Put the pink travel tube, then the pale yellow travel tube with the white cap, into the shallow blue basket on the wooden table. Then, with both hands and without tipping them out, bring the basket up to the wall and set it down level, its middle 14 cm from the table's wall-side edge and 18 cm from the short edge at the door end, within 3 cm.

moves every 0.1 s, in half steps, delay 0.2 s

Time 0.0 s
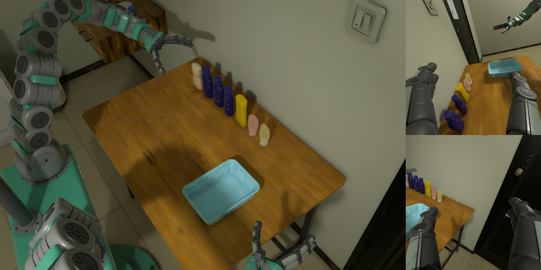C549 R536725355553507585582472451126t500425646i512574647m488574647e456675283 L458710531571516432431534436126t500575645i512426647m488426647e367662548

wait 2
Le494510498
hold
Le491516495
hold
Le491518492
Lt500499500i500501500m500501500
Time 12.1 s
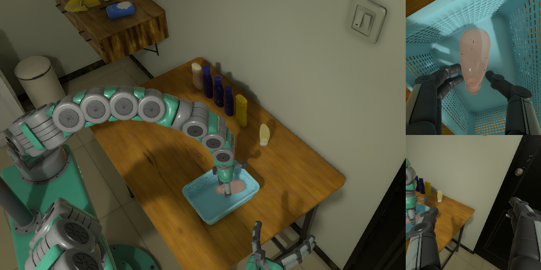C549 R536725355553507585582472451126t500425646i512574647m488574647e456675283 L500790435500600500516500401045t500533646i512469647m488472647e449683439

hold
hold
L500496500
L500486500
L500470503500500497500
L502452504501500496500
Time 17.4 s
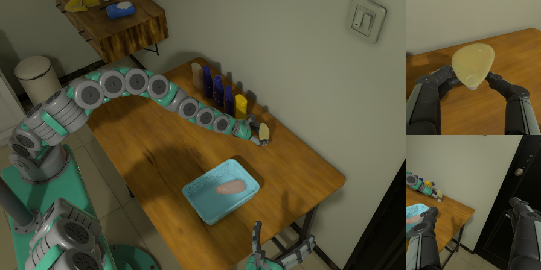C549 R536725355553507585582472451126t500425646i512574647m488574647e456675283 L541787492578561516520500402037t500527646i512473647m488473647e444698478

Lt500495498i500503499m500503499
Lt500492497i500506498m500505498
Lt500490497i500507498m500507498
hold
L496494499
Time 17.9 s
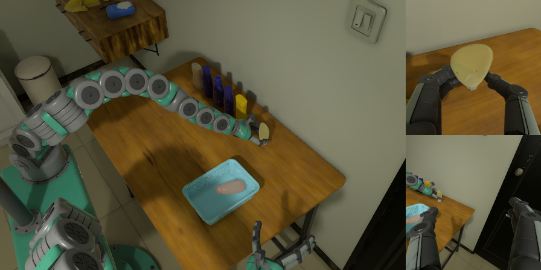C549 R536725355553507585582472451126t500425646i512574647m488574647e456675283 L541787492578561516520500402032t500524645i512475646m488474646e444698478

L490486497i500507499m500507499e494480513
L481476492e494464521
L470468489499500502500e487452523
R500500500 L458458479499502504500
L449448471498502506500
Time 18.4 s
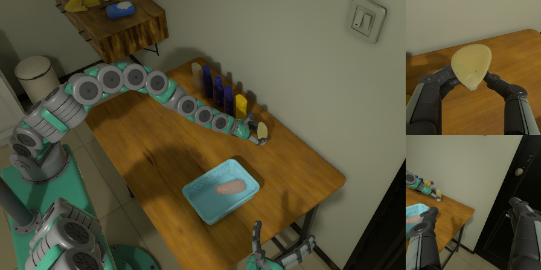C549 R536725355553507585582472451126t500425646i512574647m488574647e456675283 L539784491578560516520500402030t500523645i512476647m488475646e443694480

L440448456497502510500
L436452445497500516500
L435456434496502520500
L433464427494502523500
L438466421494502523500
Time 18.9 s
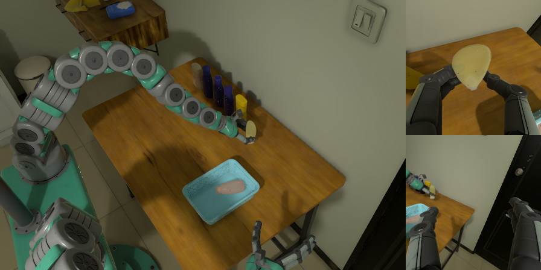C549 R536725355553507585582472451126t500425646i512574647m488574647e456675283 L525772482574566515519500402029t500522645i512477647m488476646e437675478

L439474417495502525500t500491498i500506498m500507498
L440480412494502526500
L441484411494502526500
L442490406494502526500
L443492405494502526500
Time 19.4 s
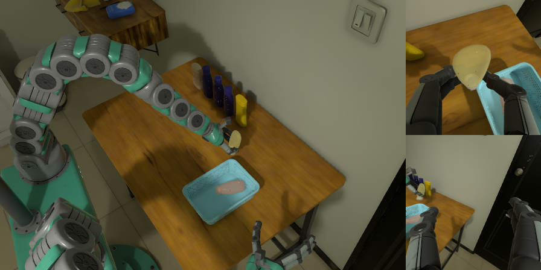C549 R536725355553507585582472451126t500425646i512574647m488574647e456675283 L506765460558581511518501402028t500522645i512477646m488476646e430655444

L443494405494502526500
L443500405494502526500
L446508405493502528500
L449514407493502528500
L454514417494502523500
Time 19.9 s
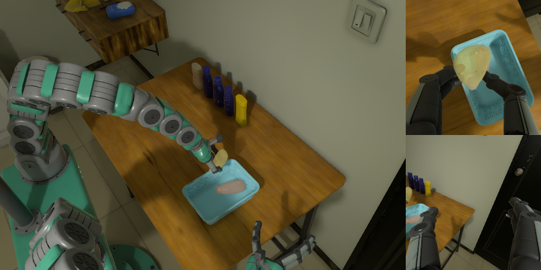C549 R536725355553507585582472451126t500425646i512574647m488574647e456675283 L491764438539592508517501401027t500521645i512477646m488476646e421656415

L462516430495502519500
L473514447496502515500
L482510462496502512500
L492504478
hold
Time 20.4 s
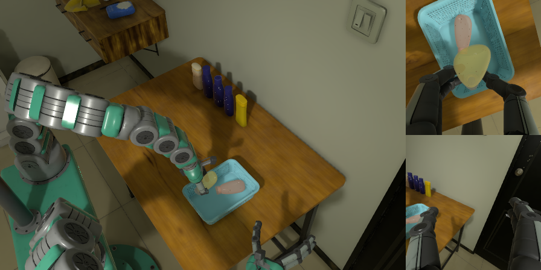C549 R536725355553507585582472451126t500425646i512574647m488574647e456675283 L481768421524597505516501401027t500521645i512477646m488476646e418659405

hold
hold
hold
hold
L500514500499500504500t500493498i500505499
L501530498498500512500t500494498m500506499
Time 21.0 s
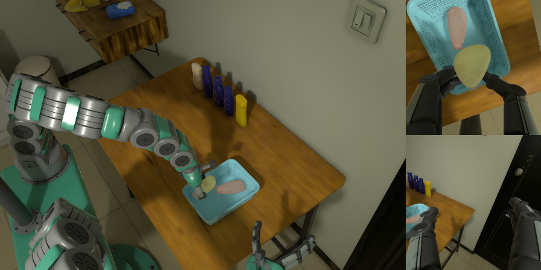C549 R536725355553507585582472451126t500425646i512574647m488574647e456675283 L480768419522597503516500401027t500521645i512477646m488476646e418659405

L501550498497498516500t500495498i500504499m500505499
L501562498496496520500
L503562500496498517500
L504556498496498515500m500504499
L509546502497498510500
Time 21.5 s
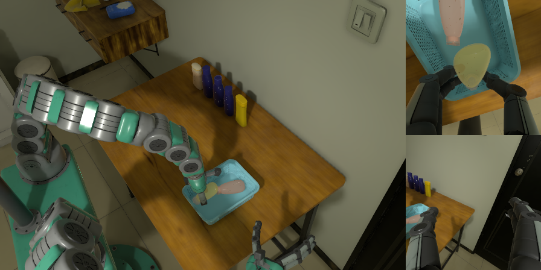C549 R536725355553507585582472451126t500425646i512574647m488574647e456675283 L480781418508600502517500401028t500522645i512477646m488477646e428668410

L519532502498500506500t500495499i500503500
L520526504499500504500
L521522506499500504500i500503499
L517516504497500503500
L510512503497500503500i500504498
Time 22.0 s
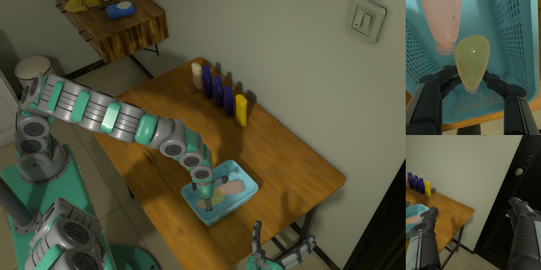C549 R536725355553507585582472451126t500425646i512574647m488574647e456675283 L484790419501600501518500402028t500522646i512477647m488477646e437676417

L506508502i500504499
hold
hold
hold
R496504505499500502500t500503500i500498500m500498500 Lt500497499i500504499m500502500
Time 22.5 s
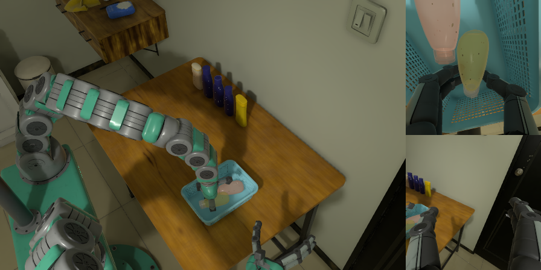C549 R536725355553507585582472451126t500425646i512574647m488574647e456675283 L486791419500600500518500402028t500522646i512476646m488477646e440678419

R494508511496502505500t500508500i500492500m500492500 Lt500499500i500501500m500501500
R489512520496502507500t500512500i500488500m500488500 Lt500501500i500499500m500499500
R486516527494502511500t500511500i500489500m500489500 Lt500501500i500498500m500499500
R481522533491504514500t500508499i500490499m500490499 L500494500t500502500i500498500m500498500
R478526539490504515500t500506500i500489500m500489500 L500488500t500502500i500498500m500497500
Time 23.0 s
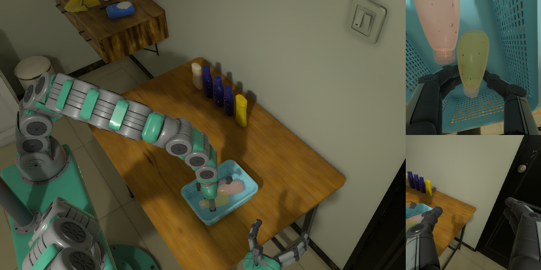C549 R534727358553510584583474451111t500435646i512564647m488564647e455674284 L486791419500600500518500402030t500523646i512475647m488476646e439678419

R476528545490504518500t500505500i500489500m500489500 L500478500t500507500i500495500m500494500
R476528545489504520500t500506500i500488500m500488500 L500472500t500508500i500493500m500493500
R476528545489504520500t500507500i500489500m500489500 L500462500500500497500m500496500
R475526547488504518500t500508500i500489500m500489500 L499456502501498496500i500498500m500498500
R476524545488504518500t500508500i500488500m500488500 L496454505502496491500
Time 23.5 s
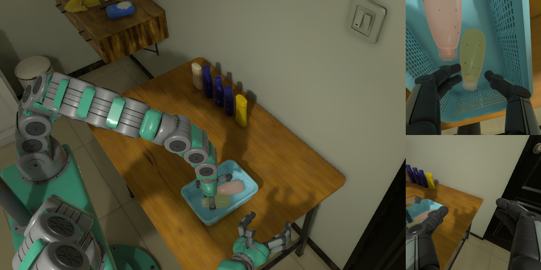C549 R528734368554525580584482449085t500445646i512547647m488547647e452672289 L486786419500600500518500402044t500531646i512469647m488470646e438675419

R476526545488504518500t500509500i500488500m500488500e502480535 L495456509502496488500
R475528547490504518500t500509500i500488500m500488500 L494460513501496486500
R475526547490504518500t500509500i500495500m500495500 L493462515501496483500
R476526545489504520500t500510500i500494500m500494500 L489468520501494480500
R476526545488504518500t500512500 L491474521502494478500
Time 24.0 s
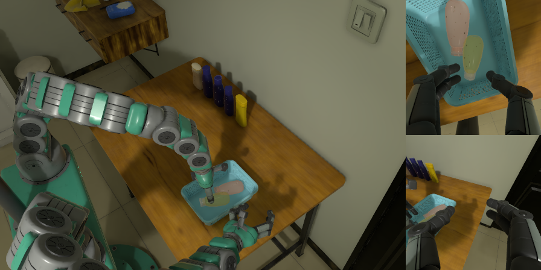C549 R521742382551542575584492447053t500459646i512530647m488530647e452670298 L485774422512599500521498402047t500532646i512468647m488469646e429664414

R475528547489504517500t500501500i500498500m500498500 L490478525502494478500
R476530545490504518500t500511497i500490497m500490497 L489480527504494480500
R477530544489504520500t500503500i500499500m500499500 L489482530504494480500
R479532542488504518500t500505500i500501500m500501500 L488486531502494478500
R480536540488506518500 L488490531502494478500
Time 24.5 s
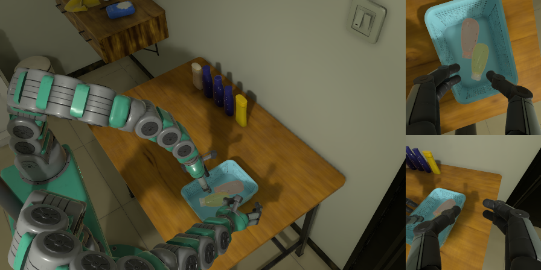C549 R515750393546556569583501444033t500472645i512522646m488522646e454670306 L482768429531595502526494404047t500532646i512468647m488469646e420655414

R480536540490506518500 L488494531502494478500
R481536536490504518500 L488500531502494481500
R483536530490502515500e527496546 L489502530504494483500
R486538527490504515500e532492549 L487510528504494483500
R489544527489504517500e534494553 L489514527502494481500e502516599
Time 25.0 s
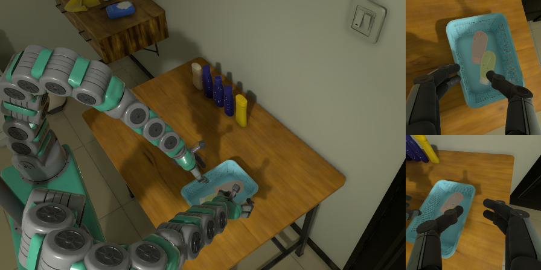C549 R510760403539569562580508441036t500473645i512526646m488526646e459674315 L479767437546588505529490405047t500532646i512468647m488469646e418649430

R491542524490504515500e534496551 L491520521501496483500e502530589
R493538518491504514500e530498545 L493518515501496483500
R494530513494504511500e521498535 L497514510501496486500
R495520509495502506500e517498527 L496512507500496490500
R495512506496500505500e507498516 L499508504
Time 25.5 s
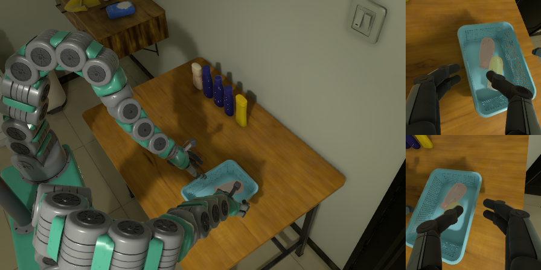C549 R507770408531578555577513437036t500473645i512526646m488526646e467673327 L477770442559581507531486406047t500532646i512468647m488469646e418656452

Re504500508
L500500500501500498500
hold
Lt500499499i500501500
R499508502501500498500e497520487 L503506500t500495499i500505500m500505500
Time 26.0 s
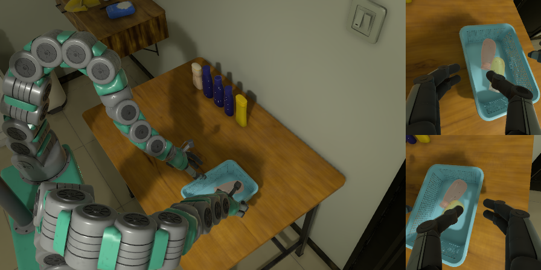C549 R507772408530579553576514437036t500473645i512526646m488526646e468673329 L477772442561579508531486406047t500532646i512468647m488469646e418658455

R497520503504502498500 L503518500501500496500t500495500
R496534505505502497500e489586457 L501534498502500494500t500499500i500501500m500501500
R497546503507502495500e494588467 L503546497504500493500t500496499i500504499m500503499
R498552506508502494500e504576480 L505550497503498490500t500499500i500501500m500501500
R498552506506502492500e510564490 L505554494503498490500t500495499i500504499m500503499
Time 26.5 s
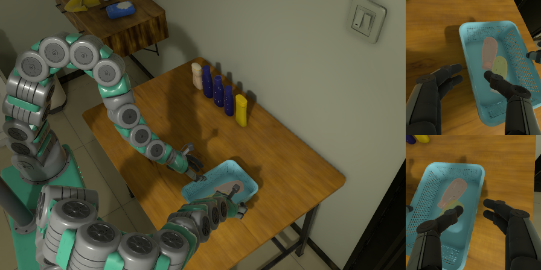C549 R506777409532577556576514437036t500473645i512526646m488526646e466684323 L478776442563577509531486406039t500529645i512472647m488472646e420663457

R497546507506502492500e511552496 L505546494503498490500t500495499i500504499m500503499e525562495
R498532509507500495500e508536499 L504534495504500493500t500501500i500500501m500500501e521540484
R498520506504500498500e507522501 L501522496501500496500t500503501i500499501m500499501e513524484
hold
R499500502
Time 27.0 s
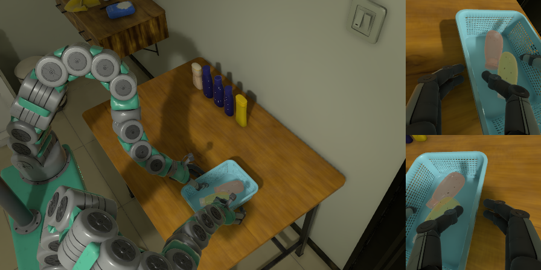C549 R506788411537571560576514436036t500473645i512526646m488526646e468701320 L479788441569572512530486406034t500526645i512474647m488474646e427680458

hold
R500500500 L500500500
Rt500505500i500496500m500496500 Lt500495500i500505500m500505500
hold
Rt500505500i500496500m500496500 Lt500495500i500505500
Rt500505500i500496500m500496500 Lt500495500i500506500m500505500
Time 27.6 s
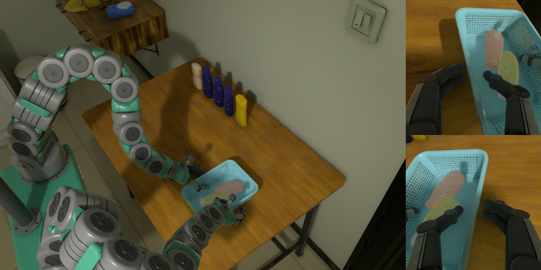C549 R506788412537571560576514436032t500475645i512524646m488524646e468701320 L479788441569571512531486406031t500525645i512476647m488476646e427680457

Rt500505500i500496500m500496500 Lt500495500i500505500m500505500
Rt500505500i500496500m500496500 Lt500495500i500506500
Rt500505500i500496500m500496500 Lt500495500i500506500m500505500
Rt500505500i500496500m500496500 Lt500495500i500506500m500505500
Rt500505500i500496500m500496500 Lt500495500i500506500m500505500
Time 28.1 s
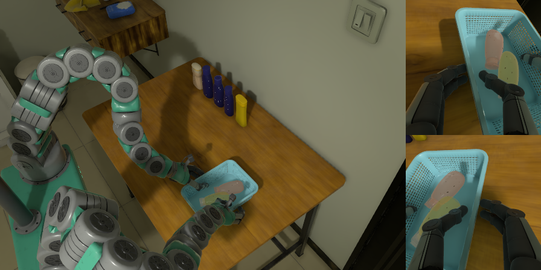C549 R506788412537571560576514436019t500483645i512518646m488518646e468701320 L479788441569571512531486406016t500517645i512484647m488483646e427680457

Rt500505500i500496500m500496500 Lt500495500i500506500m500505500
Rt500505500i500496500m500496500 Lt500495500i500500499m500505500
Rt500505500i500496500m500496500 Lt500498500m500505500
Rt500505500i500495500m500496500 Lt500501500i500499499m500505500
Rt500499500i500500501m500495500 Lm500505500
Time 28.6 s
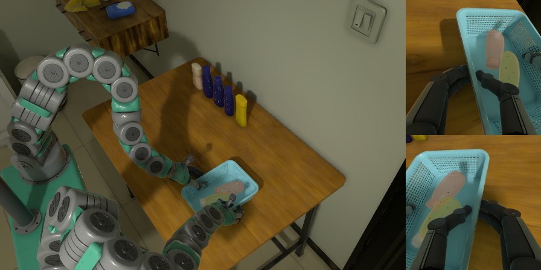C549 R506788412537571560576514436006t500490645i512513646m488513646e468701320 L479788441569571512531486406004t500511646i512489647m488490647e427680457

Rt500499500i500501500m500495500 Lt500496498i500502499m500501499
Ri500500499m500495500 Lt500492497i500505498m500502498
Rt500502499i500497499m500500499 Lt500490496i500507498m500504497
Rt500505498i500495499m500499499 Lt500492497
Rt500509496i500493498m500497498 Li500507498
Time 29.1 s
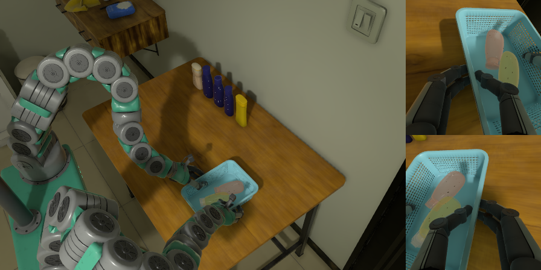C549 R506788412537571560576514436002t500490646i512513647m488507647e468701320 L479788441569571512531486406001t500509645i512489646m488494646e427680457

Rt500509496i500492497m500495498
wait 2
R504494501 L503496503
R507490504 L507490504
R515484507e513470519 L515484507
R524482512e520460529 L524480512
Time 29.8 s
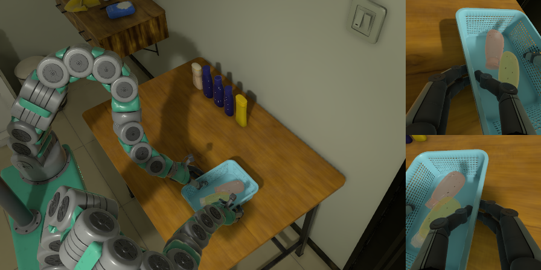C549 R506787412537571560576514436000t500492645i512511646m488506646e469700321 L480787441569571512531486406000t500509645i512489646m488495645e427679457

R537480518 L536478519
R549478522 L549478525
R564478529 L566478530
R575480535 L575482535
R585486538 L584486540
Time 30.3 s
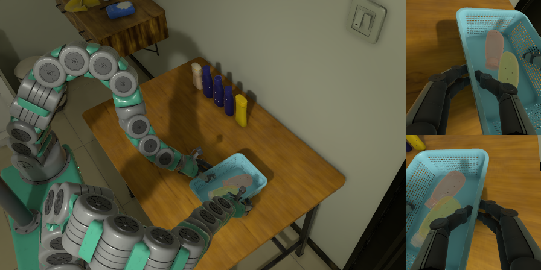C549 R515783416537572560576514436000t500492645i512511646m488506646e474691329 L489782445569571512531486406000t500509645i512489646m488494645e428675458

R591490540 L590488542
R592492542 L593488545i500507497m500502499
R592492542 L593492545501502498500
R591496540 L591496543
R589500539500502497500 L590496542
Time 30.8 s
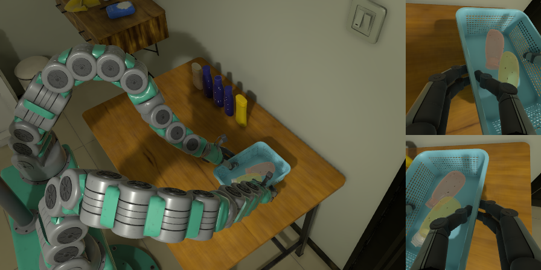C549 R538779427536572560576515437000t500492645i512511646m488506646e484684349 L512779456569572512531486406000t500509645i512489646m488494645e436673459

R586502539 L584498543
R582506539 L581504540
R575508535 L574506539
R567512532 L565510535
R554514526 L556510530
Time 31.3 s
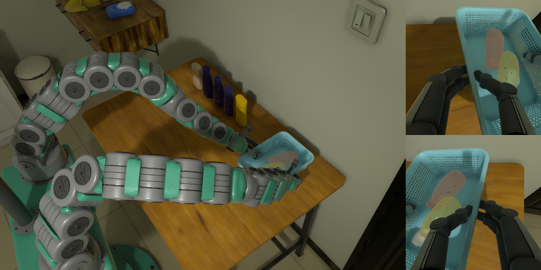C549 R562779438537571560576514436000t500492645i512511646m488506646e495687374 L536779467569572511530486406000t500508645i512489646m488494645e450679460

R543512520 L544508523
R531508512 L532506518
R521508509 L520506511
R512504502 L512502504
hold
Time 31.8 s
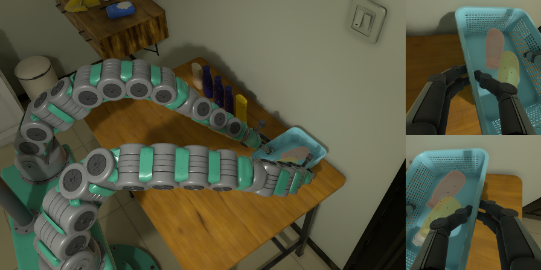C549 R573781443537571560576514436000t500492645i512511646m488506646e499694386 L546782473569571512530486406000t500509645i512489646m488494645e456685460

hold
hold
R500504500 L500502500
R500510500 L500508500i500508497m500502500
R500516500 L500514500
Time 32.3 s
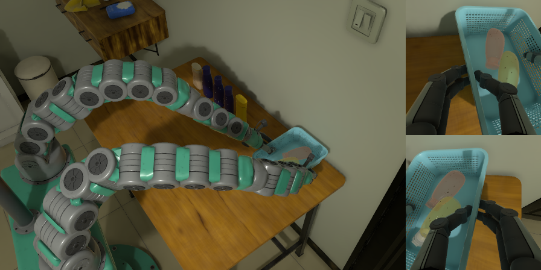C549 R573782443537571559575514436000t500492645i512511646m488506646e499694386 L547782473569571512530486406000t500509645i512489646m488494645e456685460

R500518500 L500518500
R500520500 L500520500
R498522499 L500522500
R500518500 L500518500
R500512500 L497514500
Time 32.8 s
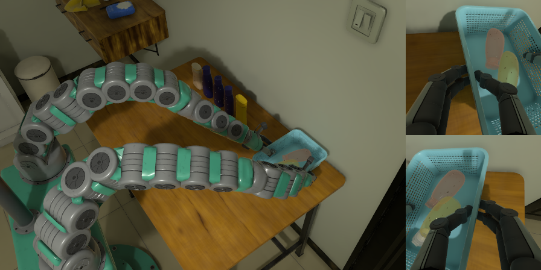C549 R573786443538571560575514436000t500492645i512511646m488506646e499699387 L547786473569571512530486406000t500509645i512489646m488494646e457689461

R500506500
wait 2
Rt500506498i500494498m500497499 L500502500t500494498i500506498m500501500
Rt500502499i500498499m500499499 Lt500498499i500502499
Rt500499500i500501500m500501500 Lt500501500i500499500m500499500
Rt500499500m500502500 Lt500501500i500499500
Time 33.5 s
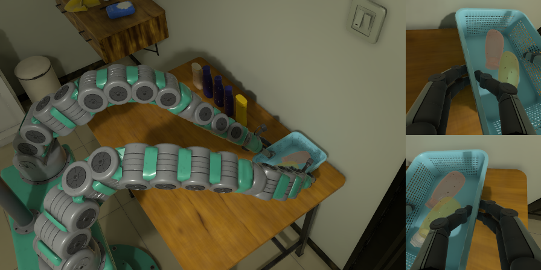C549 R573788443537571559575514436002t500490646i512512647m488507646e499700388 L547788473569571512530486406002t500510645i512488646m488494646e457691462

Rt500498500i500502500m500502500 Lt500502500i500498500m500498500
Ri500503500m500503500 Lt500502500i500497500m500497500
Rt500494500i500506500m500507501 Lt500506500i500494500m500492500
R500502500t500489500i500511500m500512501 Lt500511500i500489500m500486500
Rt500485500i500513500m500515501 Lt500514500i500487500m500484501
Ri500509500m500512500 Li500491500
Ri500504500 Li500496500
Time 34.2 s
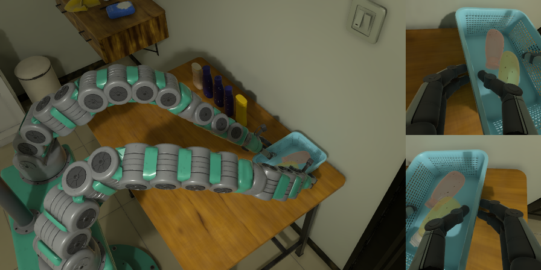C549 R573788443537571559576514436024t500479646i512522647m488518646e499700388 L547788473569571512530486406024t500521646i512478646m488481646e457691462

Lm500497500
R500498500 L500498500
R498490496 L494490501
R496478489 L489478501
R491462480 L480462499
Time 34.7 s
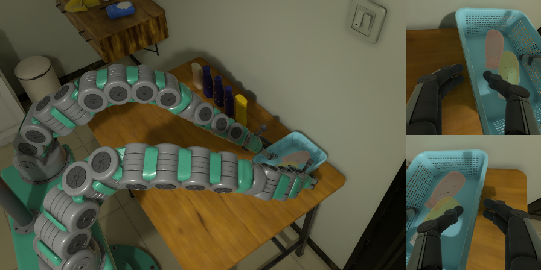C549 R573788443538571559575514436036t500473646i512526647m488525646e499699387 L546788473569571512530486406035t500527646i512474646m488475647e457690462

R486446473 L470446499
R483430460 L457432499
R481422451 L447424498
R476416444 L440414500
R474414440 L433416500
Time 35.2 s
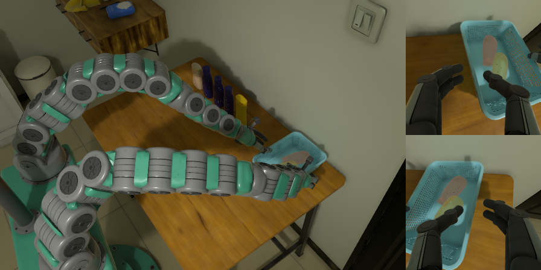C549 R570775436538571559575513436036t500473646i512526647m488525646e497689378 L539775473570571511530486406035t500527646i512474646m488474647e451679463

R473418442 L438414501
R478426448 L442428499
R482446459 L458442502
R490462471 L469462500
R494480485 L484480500
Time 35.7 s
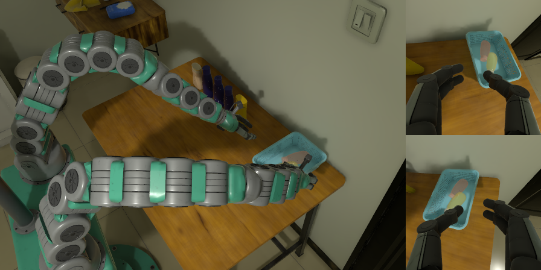C549 R563755422538571559575513436036t500473646i512526647m488525646e491669360 L523755472570571512530486406035t500527646i512474646m488474647e435658463

hold
hold
hold
hold
hold
R500502503
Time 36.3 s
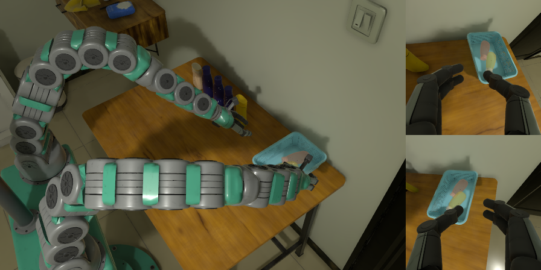C549 R562751419538571559576514436036t500473646i512526647m488525646e490664356 L520751472569571512530486406035t500527646i512474646m488474647e431653461

hold
R499500502
hold
hold
hold
hold
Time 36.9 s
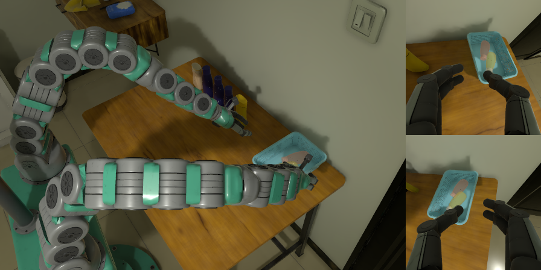C549 R562751420537571559576514436036t500473646i512526647m488525646e490664356 L520751472569571512530486406035t500527646i512474646m488474647e431653461

hold
hold
hold
hold
hold
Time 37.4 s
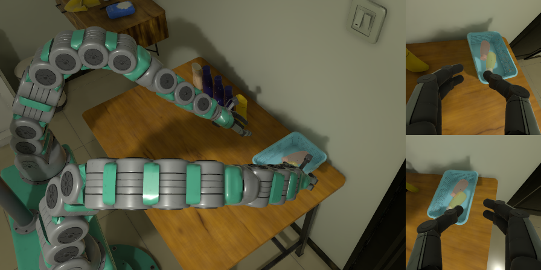C549 R562751420537571559576514436036t500473646i512526647m488525646e490665356 L520751472569571512530486406035t500527646i512474646m488474647e431653461

done
